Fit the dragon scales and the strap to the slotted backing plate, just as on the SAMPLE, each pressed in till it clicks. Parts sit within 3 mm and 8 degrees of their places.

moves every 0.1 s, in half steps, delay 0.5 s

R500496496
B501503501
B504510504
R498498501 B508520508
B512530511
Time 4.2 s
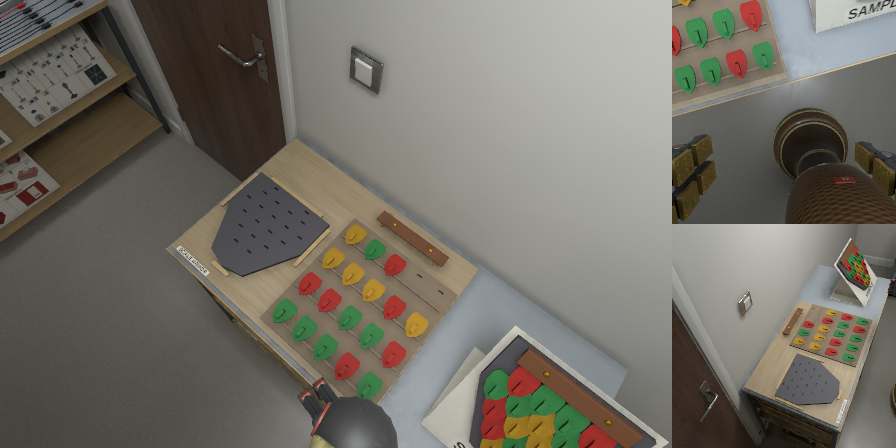C563 R507679248500600500558500418132e459556171

B515539515
B518547518
B521554521
B523559523
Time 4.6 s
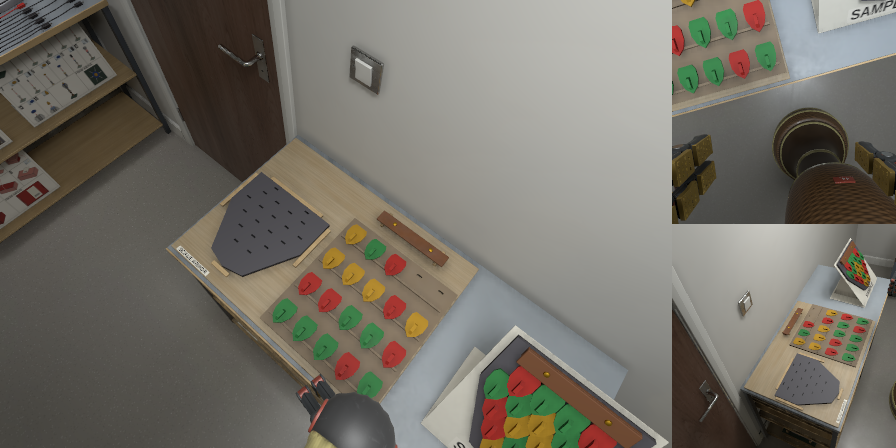C563 R504678254500600501559501419132e458556175

B524563524
B524566525
B524566525
B524564524
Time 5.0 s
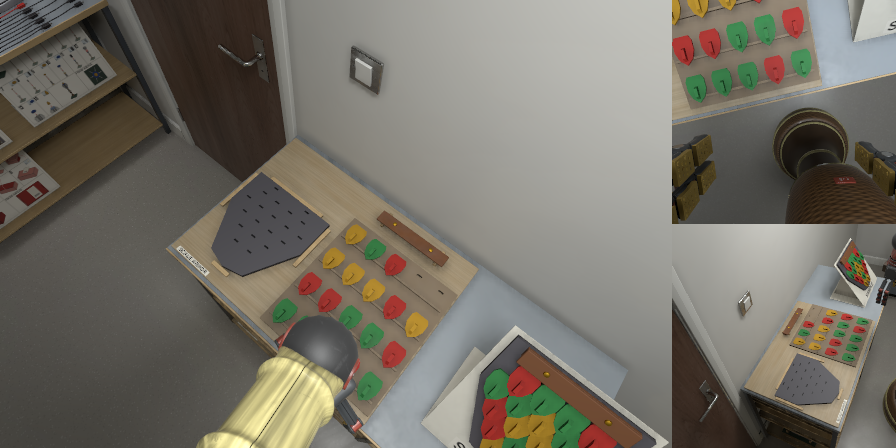C563 R494678275500600500563500422132e451556196

B523561523
B522556522
B519550519
B516542516
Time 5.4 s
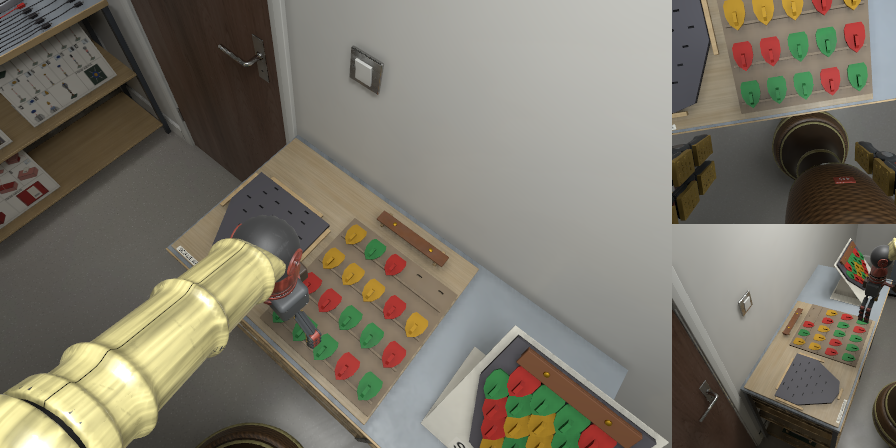C563 R477679306500600500568500427132e440556223

B513534513
B510524509
B505514505
hold
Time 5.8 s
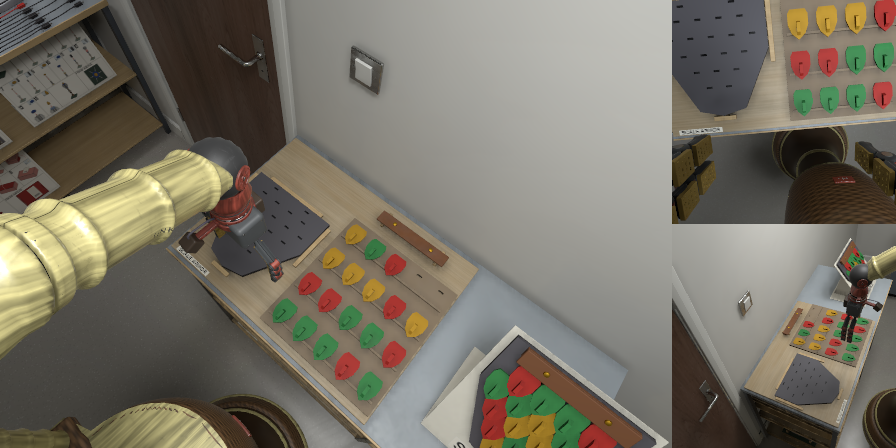C563 R460679333500600500573500431132e428556247

hold
hold
hold
hold
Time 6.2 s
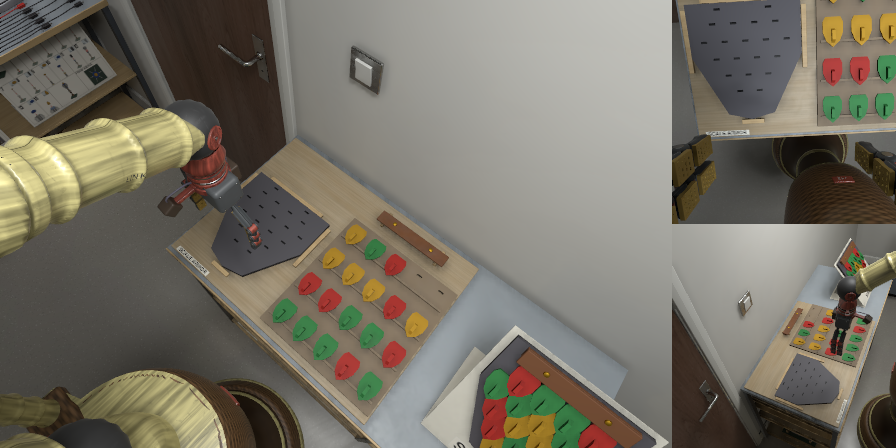C563 R452679344500600500575500433132e422556257

R509506501498500501460
R521514500499500503460
R542530501499500503460
R559546506497500503500
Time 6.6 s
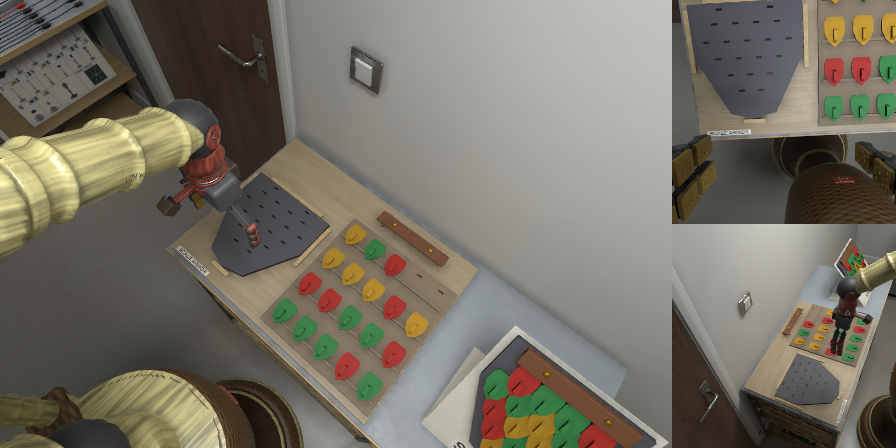C563 R452678344500600500575500433132e422556258

R573560512
R581566516496500501460
R584566513496500501460
R584566513496500501460
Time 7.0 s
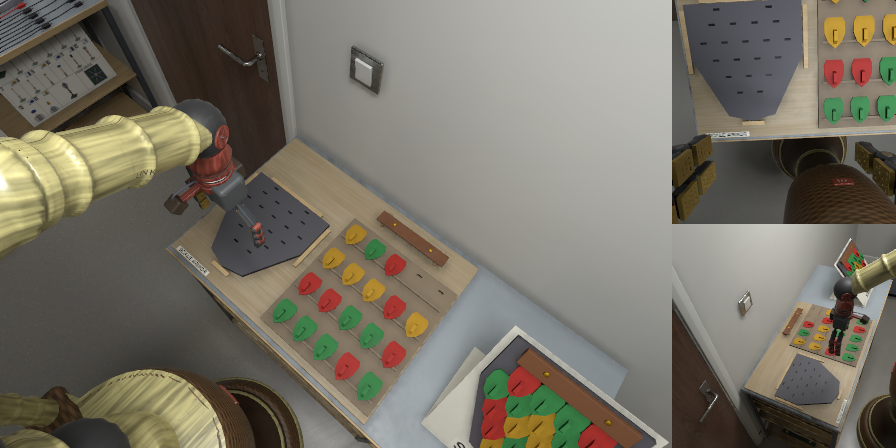C563 R456682345498600499575501433132e425557262

R584566513498500501460
R584568513498498501460
R581570512498498501460
R577574511498500501460
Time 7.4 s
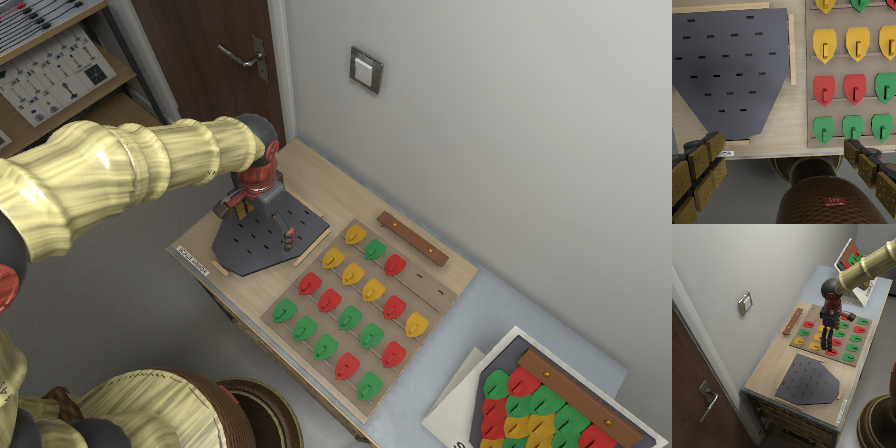C563 R473696348495600495575500433107e436564277

R568582510498500501460
R557588509498500501460
R538588507499500498467
R522582503
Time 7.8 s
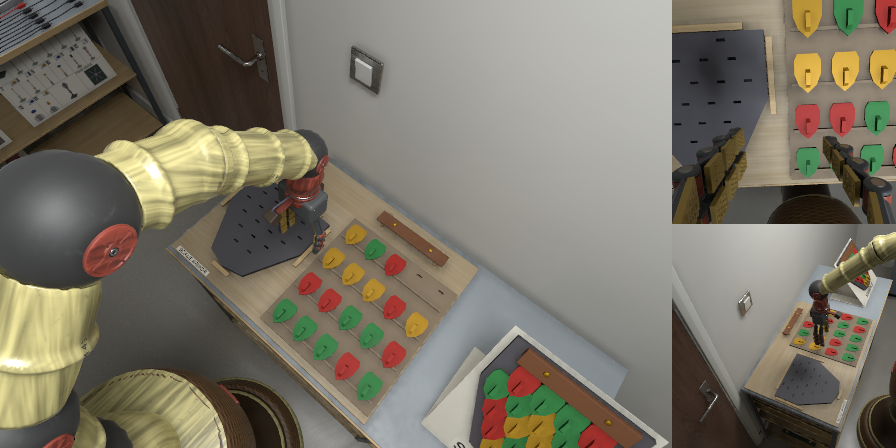C563 R490711351493599492575500434071e449574289

R508560499
R501536497
R499512498
hold
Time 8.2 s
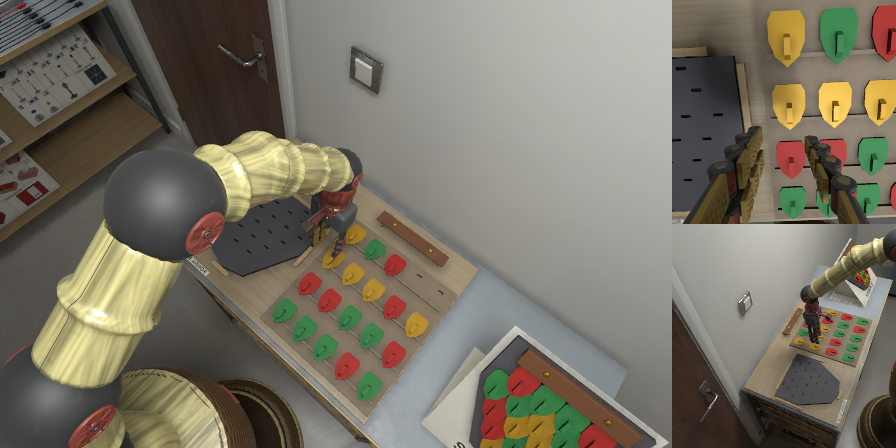C563 R502730353491599490575500434034e462588300

R499496498
hold
hold
hold
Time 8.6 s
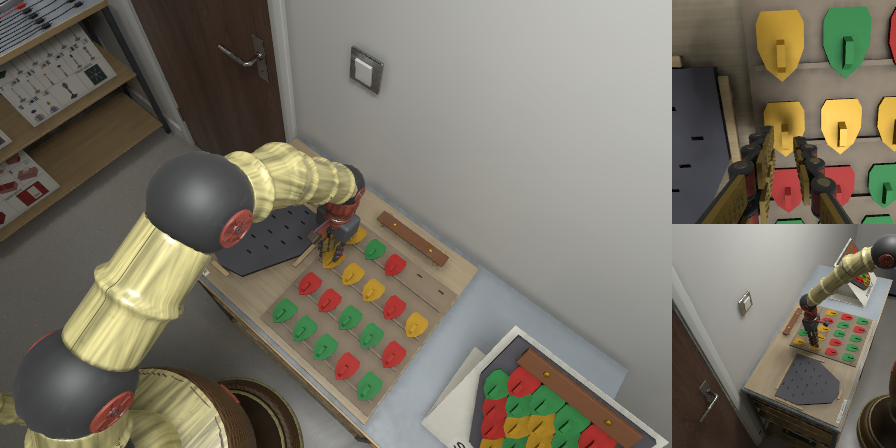C563 R503739353492599491575500434019e465593303

R501494497
R501492496
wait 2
R499498498
hold
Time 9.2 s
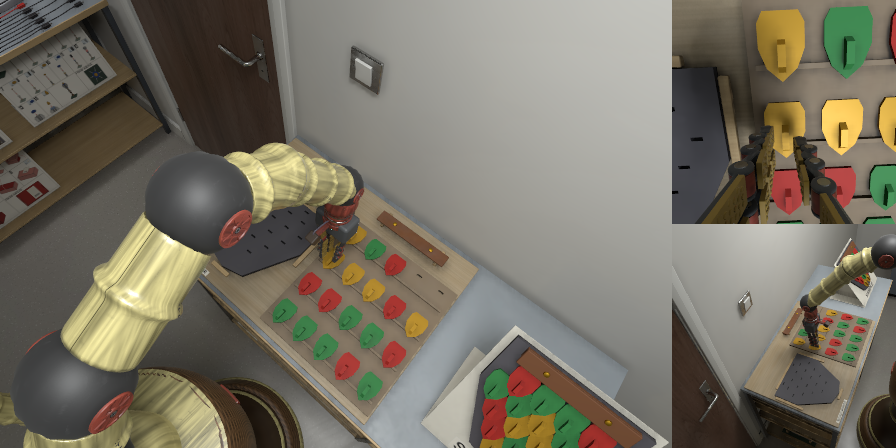C563 R503739353492599491575500434019e464593303

R501502497
R501508497
R501516497
R501520497
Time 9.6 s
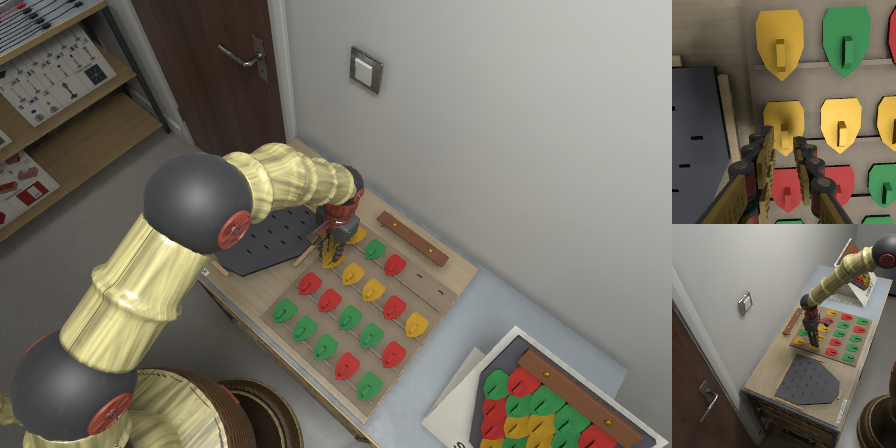C563 R503739353492599491575500434019e464593303

R501520497
R501518497
R499512498500500500481
R499506496
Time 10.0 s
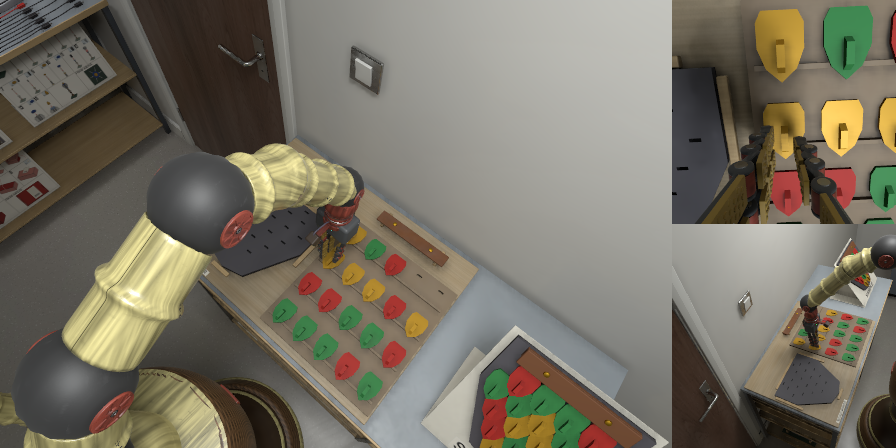C563 R503741353492599491575500434019e465594304

R499502496
hold
hold
hold
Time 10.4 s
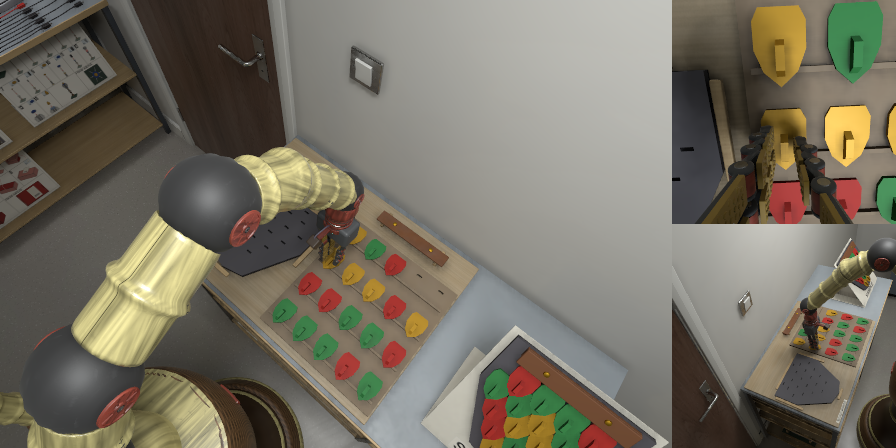C563 R504746353492599490575499434019e466597305

hold
hold
hold
R501484497
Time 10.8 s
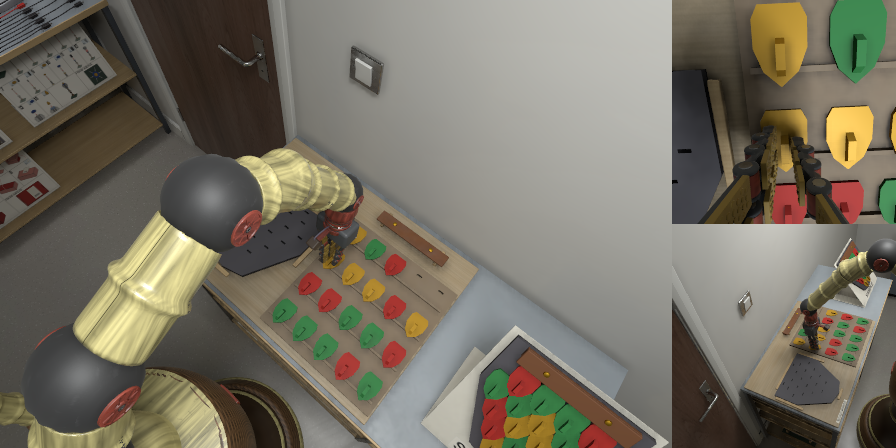C563 R504746353492599490575499434007e466597305

R499470496
R487450500
R467440502
R435448508
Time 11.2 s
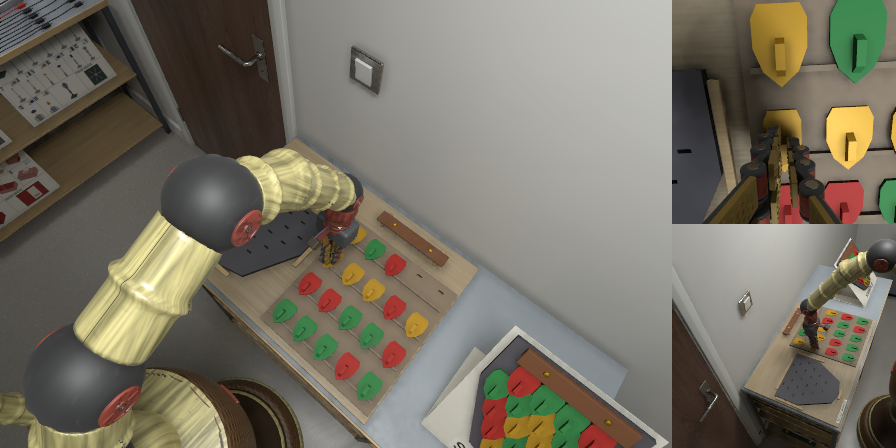C563 R503746353492599490575500434004e466597305

R406470509
R392488511
R391494514501500502500
R390498512
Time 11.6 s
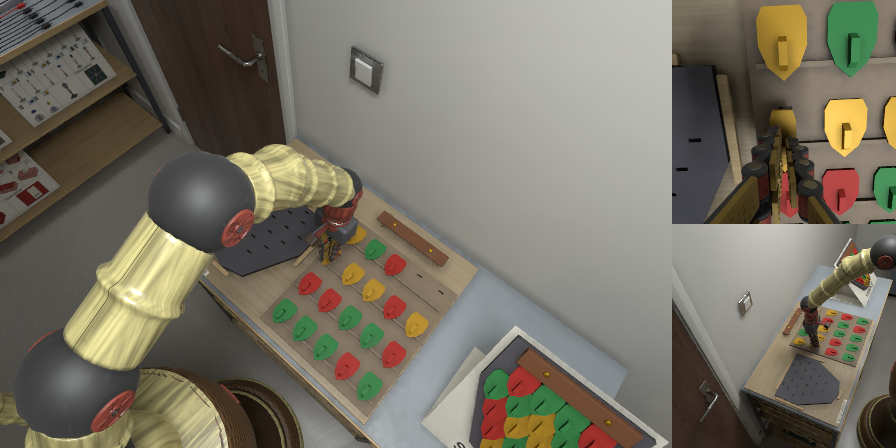C563 R501738354493599491575499434003e462591302

R392498511
R390498512
R390498512
R390500512
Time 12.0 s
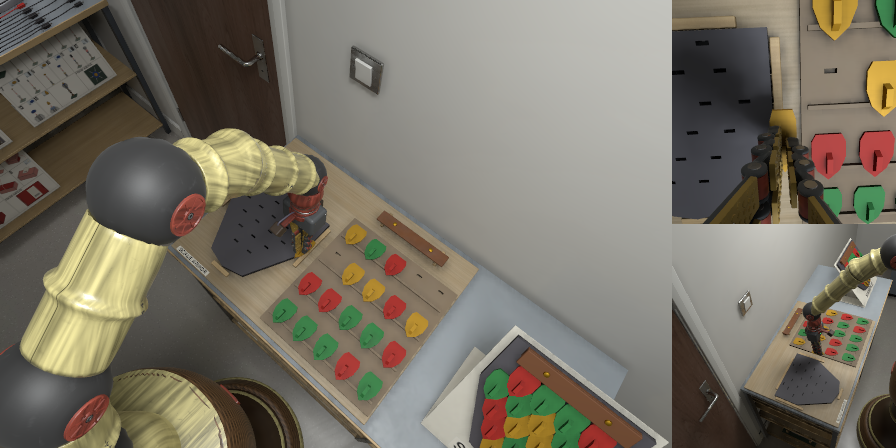C563 R477734357493599491575499434003e450586303

R393504513
R405514512
R423526508
R454530502
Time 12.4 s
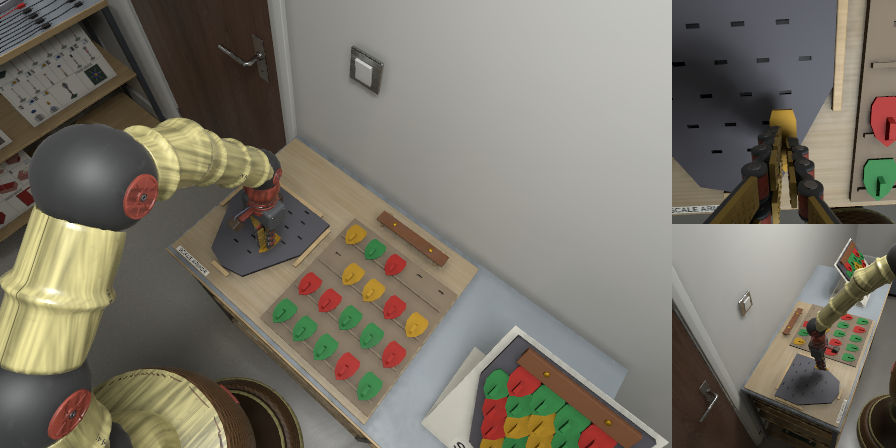C563 R454734360493599490575499434003e439583304

R483526499
R499514498
hold
hold
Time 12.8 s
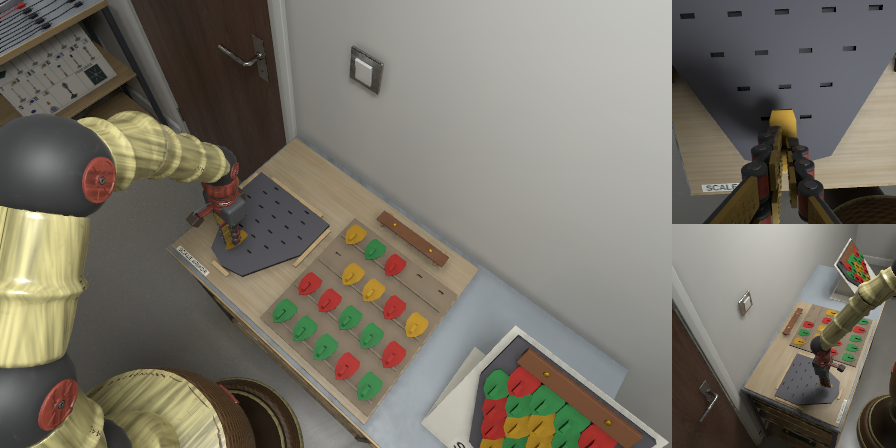C563 R435739363493599490575499434003e429584308

hold
hold
R499500496
R498504494
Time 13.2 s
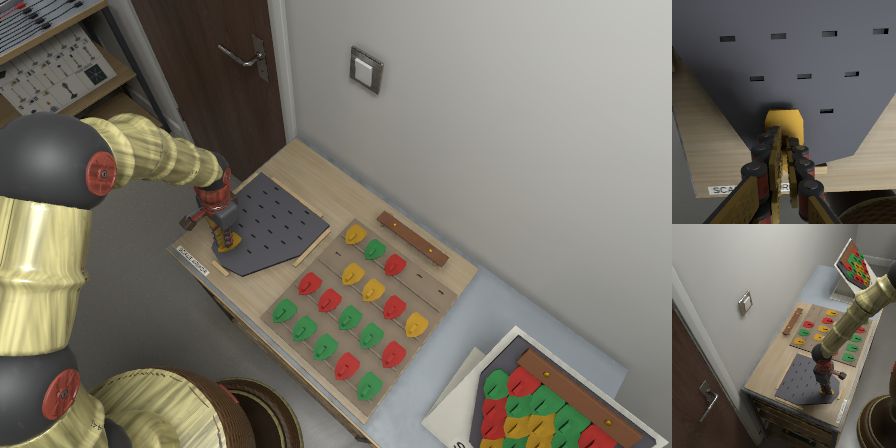C563 R434742363492599491575500434004e428587310

R498508494
R499508496
R499508498
R500508500499500503500
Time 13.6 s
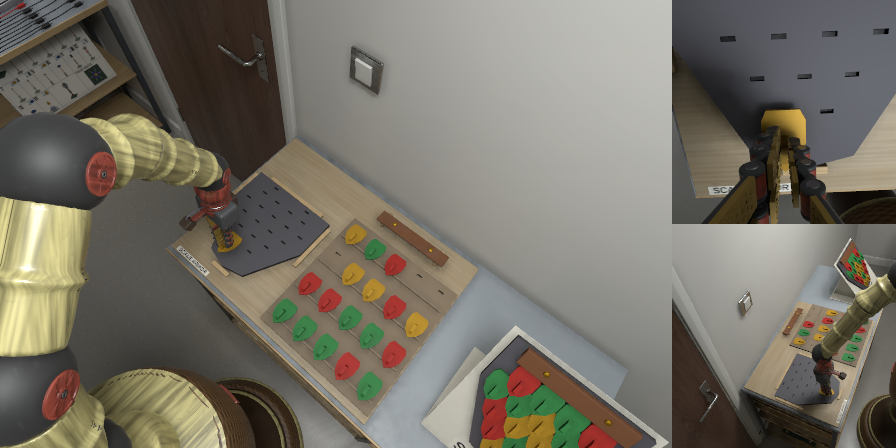C563 R434742363492599491575500434006e428587310

R501508497497500503500
R501508496497500503500
R499510496
R498514494497500503500
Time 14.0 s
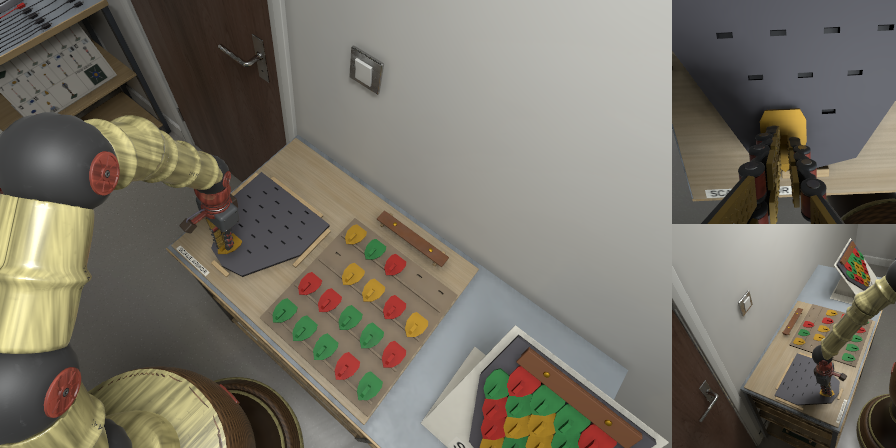C563 R434744363492599491575500434007e428588311

R498516494
hold
hold
R499504496501500497513
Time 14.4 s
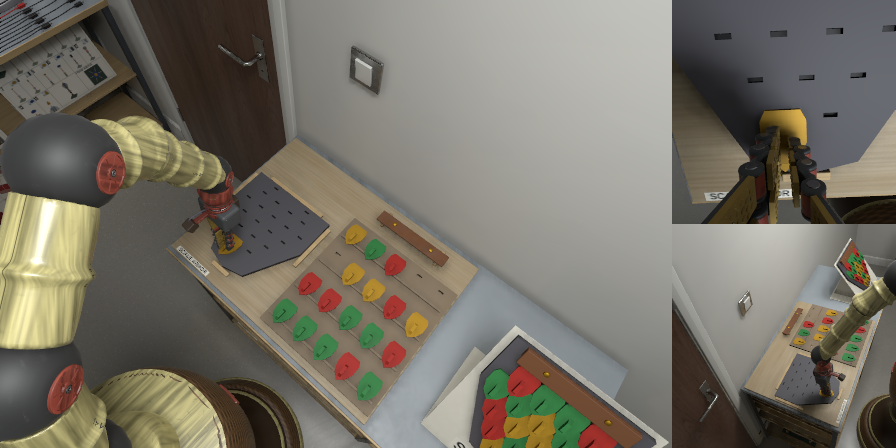C563 R434745363491599490575500434007e429590313

R499496496503500497500
R499494496503500497500
hold
hold
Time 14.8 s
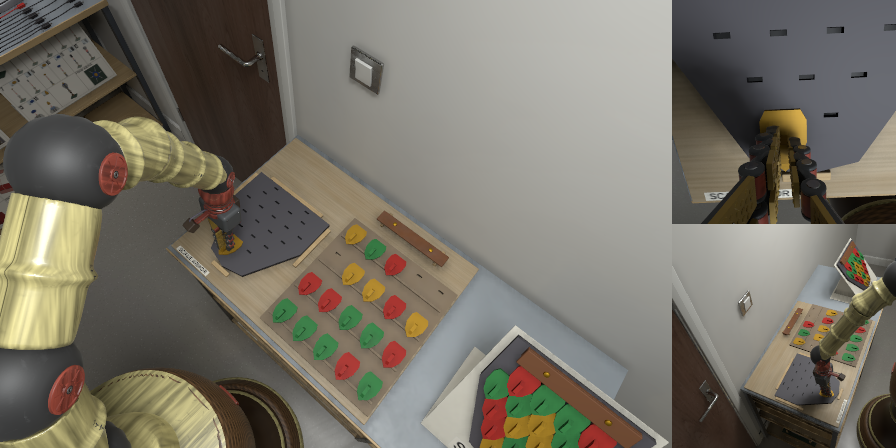C563 R434745363490599489575500434007e429590313

hold
hold
hold
R499486498
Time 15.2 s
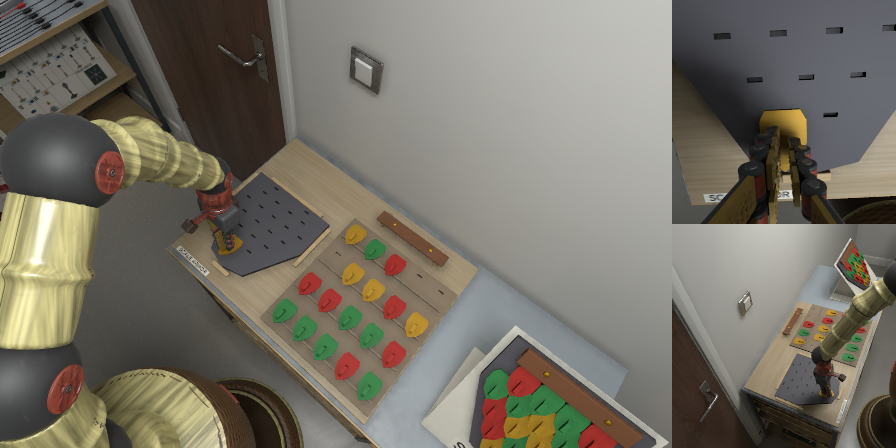C563 R434745363492599490575500434012e428589312

R505474496
R527460491
R553456483
R581466478
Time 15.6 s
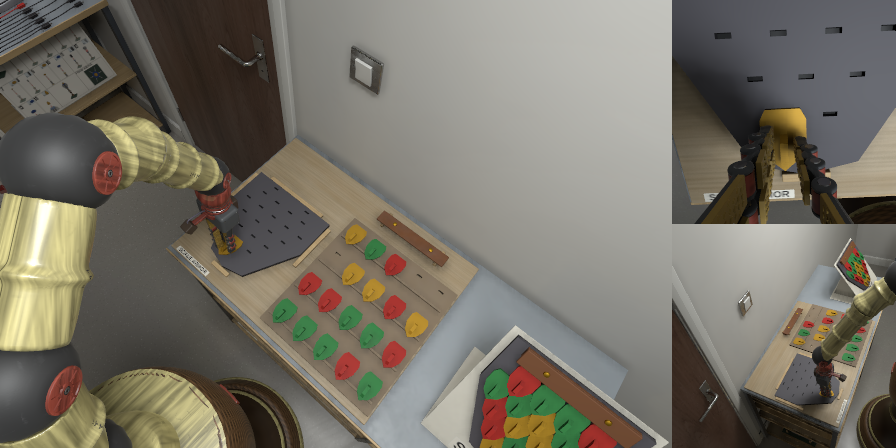C563 R434745363492599491575500434020e428589312

R598482473
R605494473
R605498473
R604498471
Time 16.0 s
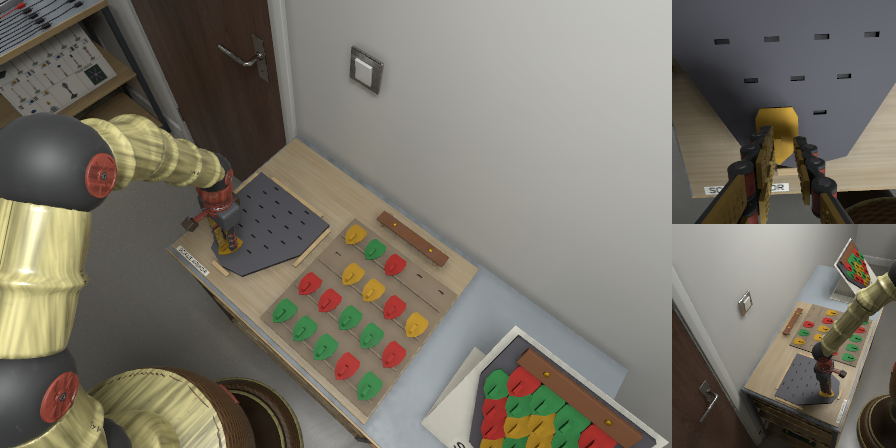C563 R439739362492599491575500434020e431584307

R605498468
R606496470
R607496472
R607498472
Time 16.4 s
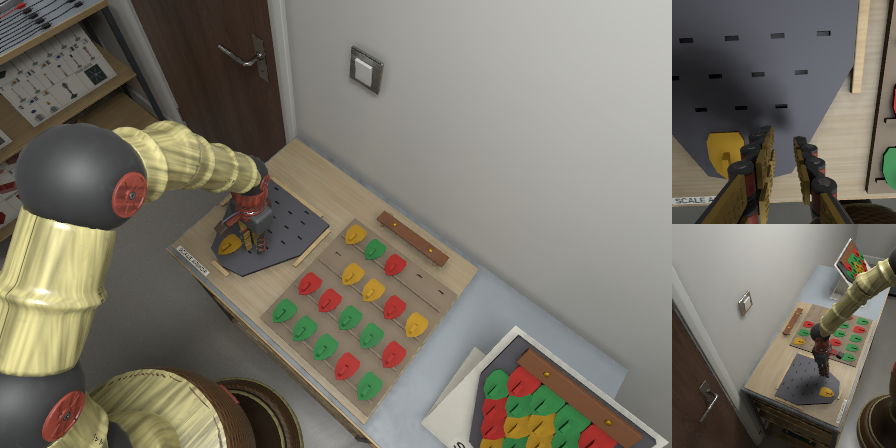C563 R463737356491599491575501433020e442584303

R607498472
R605498473
R602500471
R595506476
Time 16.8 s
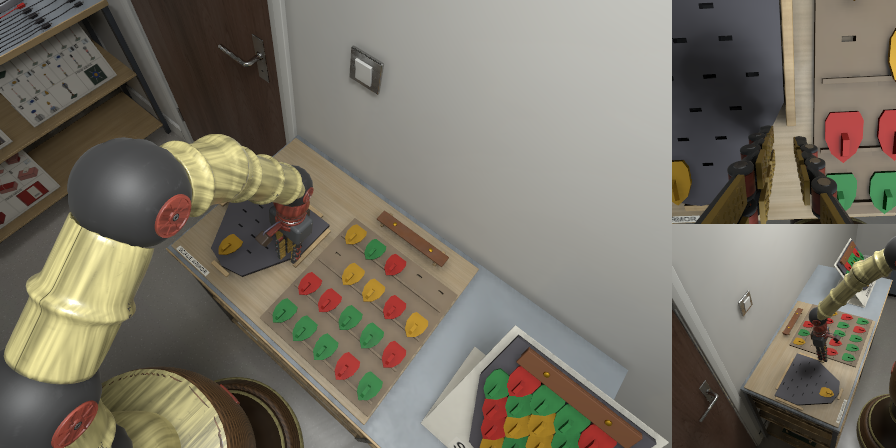C563 R485736350491599491575501433020e453586300

R581514478
R550520486
R523520493
R503512497
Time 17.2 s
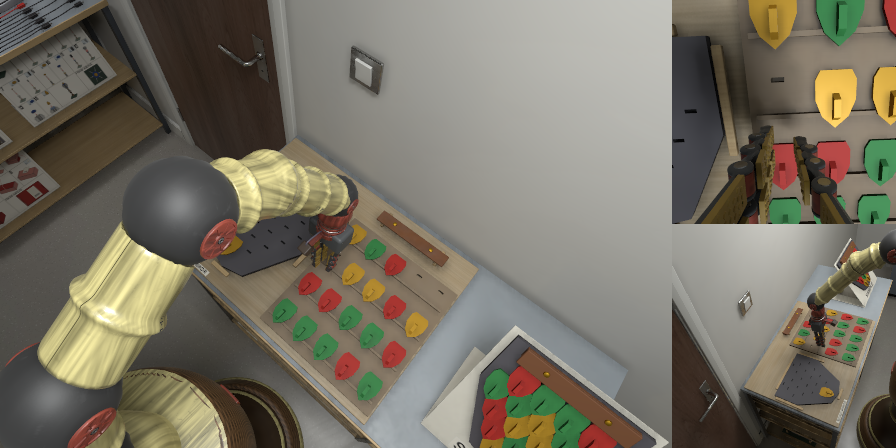C563 R507737344491599491575501433020e465589297

hold
hold
hold
R502508499
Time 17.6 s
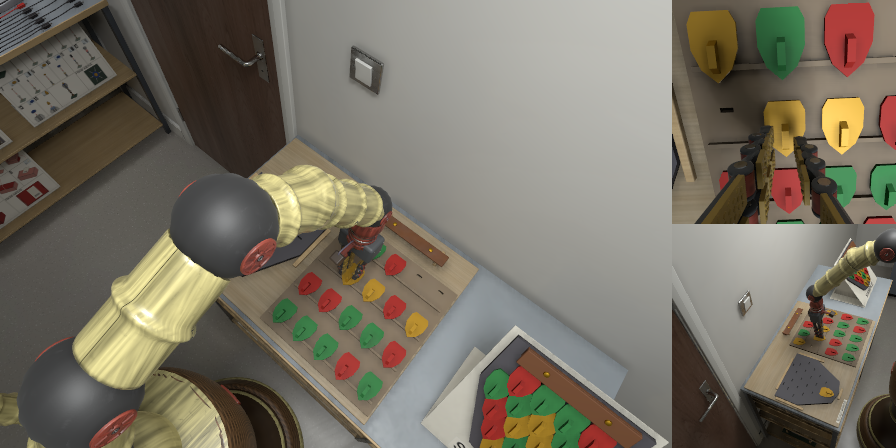C563 R517741342491599491575500434020e472594297

R502516499
R500518500
R500512500500500500480
R499506498
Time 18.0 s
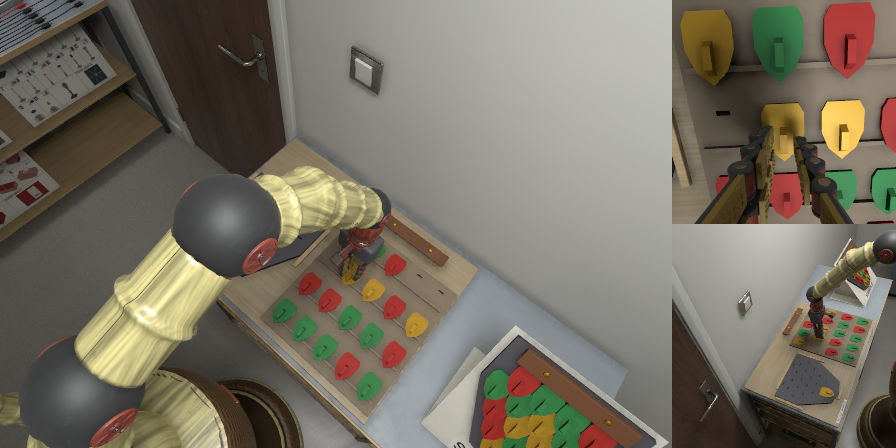C563 R516742342492599491575500434020e472594297

R499502498
hold
hold
R501498497
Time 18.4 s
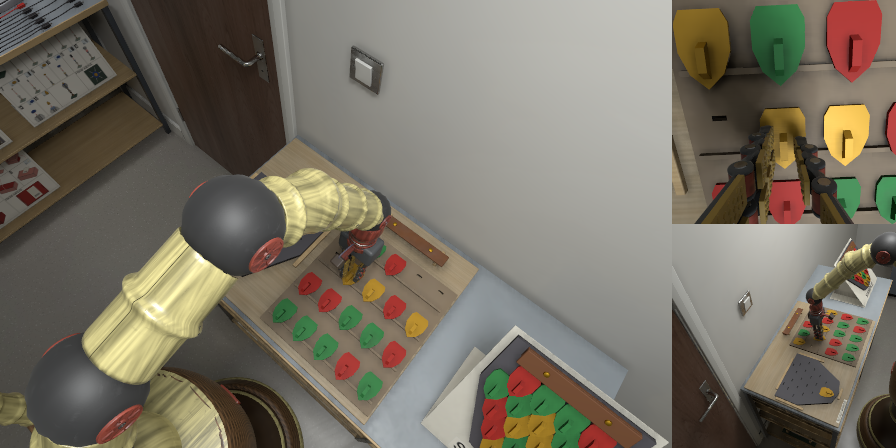C563 R517745342492599490575500434020e473597299

hold
hold
hold
hold
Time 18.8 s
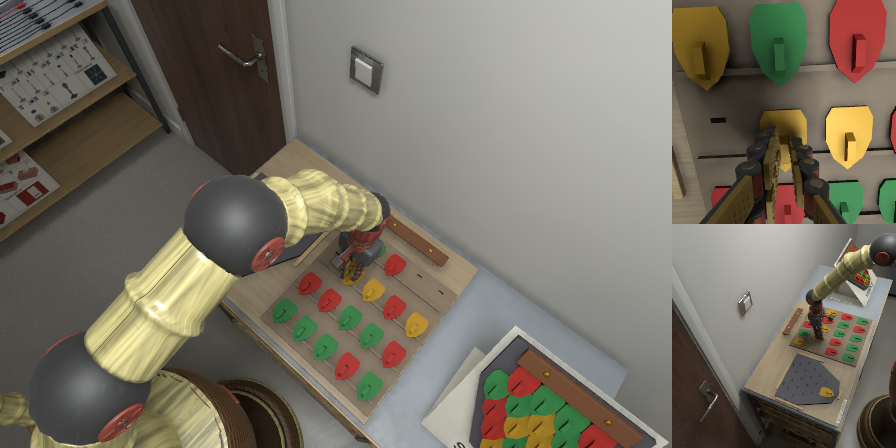C563 R517746342492599491575500434007e473597299

R499484498
R497468499
R482448502
R459438503
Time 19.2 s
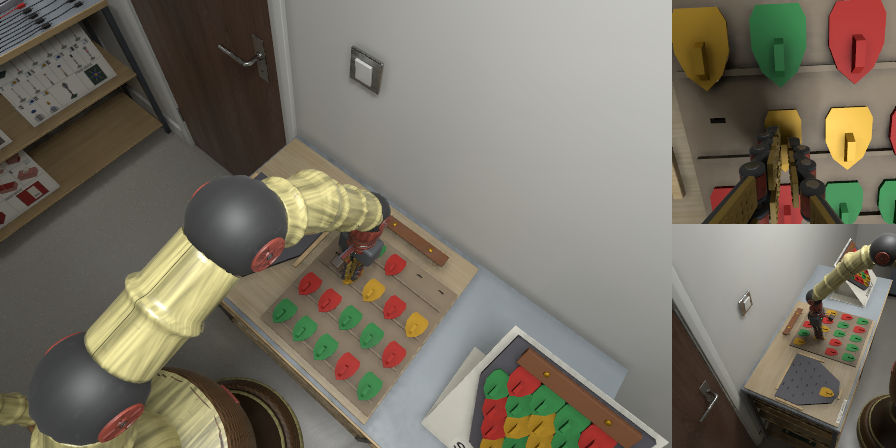C563 R517746342492599491575500434005e474598299

R427450509
R401472513
R387492515
R386496518501500502500
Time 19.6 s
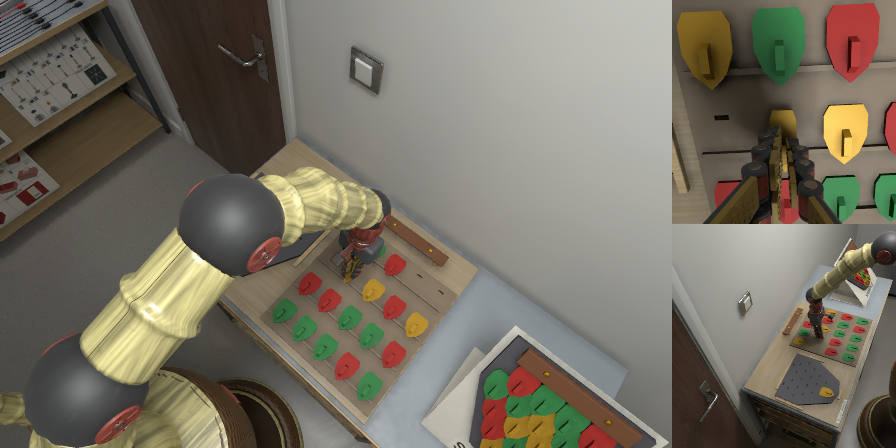C563 R514739342492599491575500434003e471594297

R386498518
R385496516
R385496516
R385498516
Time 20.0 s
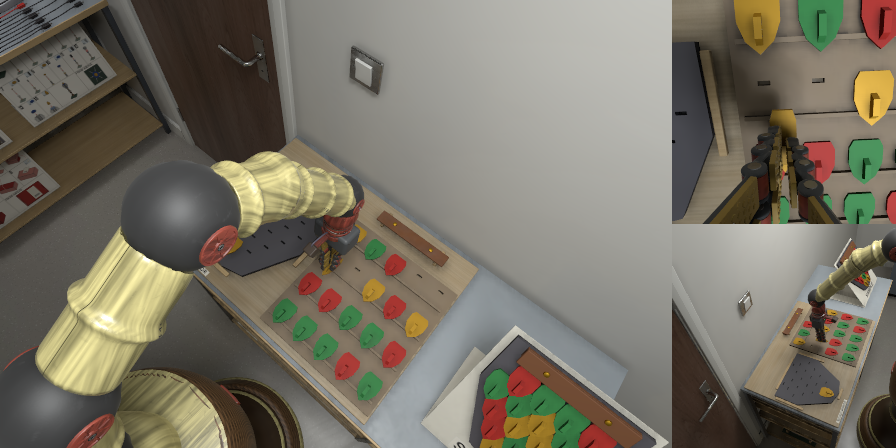C563 R497734345493599490575499434003e459586297

R388500517
R390504517
R399514513
R415526510
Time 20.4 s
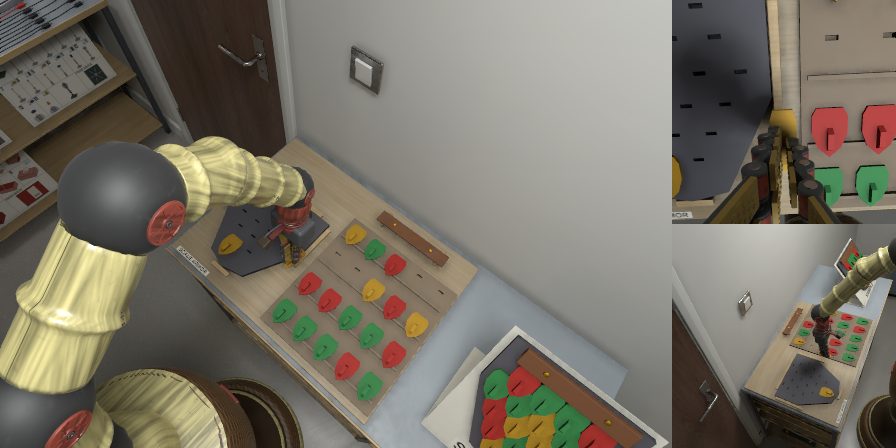C563 R470734350493599491575499434003e447582299

R447532506
R480528502
R498516501
hold
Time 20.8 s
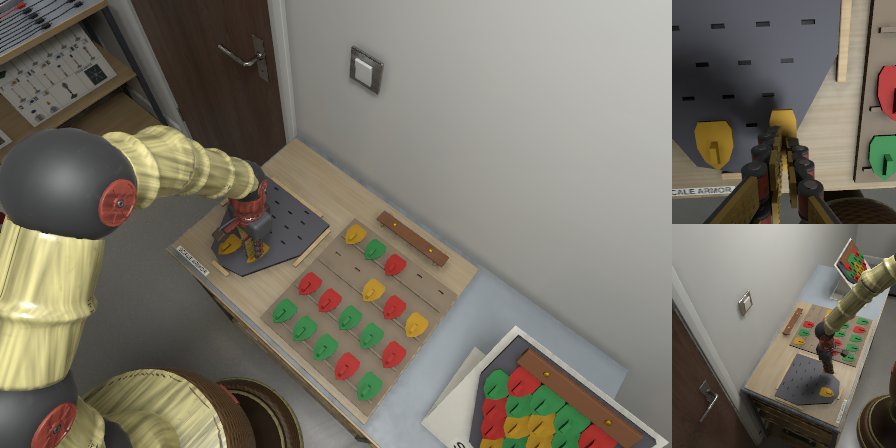C563 R450735354493599490575499434003e436581301

hold
R499496496
hold
hold
